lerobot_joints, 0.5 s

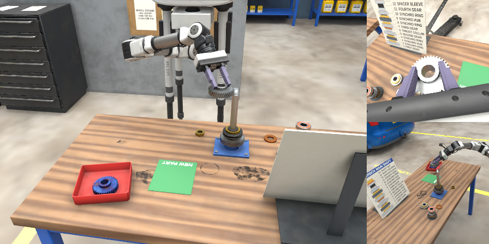R joints 43 99 -67 110 -108 65 42, 814 195 308, 69 43 -58, 53 -84 1, 42. Torso joints 527. Base. Camera 1751 242 726, -84 -16 -52, -18 98 -2
{"j1.pos": 42.5, "j2.pos": 99.2, "j3.pos": -67.3, "j4.pos": 110.0, "j5.pos": -108.2, "j6.pos": 65.0, "j7.pos": 42.0, "grip.pos": 38, "t1.pos": 527.2, "forward.pos": 0.0, "left.pos": 0.0, "turn_left.pos": 0.0}

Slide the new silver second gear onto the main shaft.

{"j1.pos": 39.3, "j2.pos": 101.6, "j3.pos": -66.3, "j4.pos": 116.6, "j5.pos": -109.3, "j6.pos": 67.7, "j7.pos": 50.1, "grip.pos": 29, "t1.pos": 527.4, "forward.pos": -0.1, "left.pos": 0.1, "turn_left.pos": 0.0}
